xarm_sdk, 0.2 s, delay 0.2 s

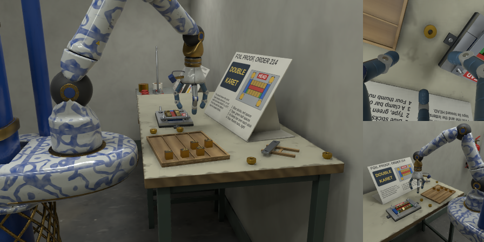R 434 220 91, -1 7 -100, 2 100 7, 78, tips 0 -48 146, 40 24 147, -40 24 147. Base. Camera 236 -938 359, 13 96 -26, 99 -14 -2
arm.set_servo_cartesian([434.2, 220.0, 91.0, 176.3, -0.9, 178.8])
arm.set_gripper_position(468)
arm.move_thumb(0.0, -47.7, 146.3)
arm.move_index(40.4, 23.9, 146.9)
arm.move_middle(-40.3, 23.8, 147.1)
base.move(0.0, 0.0, 0.0)

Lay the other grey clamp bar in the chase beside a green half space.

arm.set_servo_cartesian([490.1, 123.8, 90.5, 178.1, -0.9, 175.6])
arm.set_gripper_position(467)
arm.move_thumb(0.0, -47.4, 146.3)
arm.move_index(40.1, 23.6, 146.9)
arm.move_middle(-40.2, 23.8, 147.2)
base.move(0.0, -0.2, 0.0)
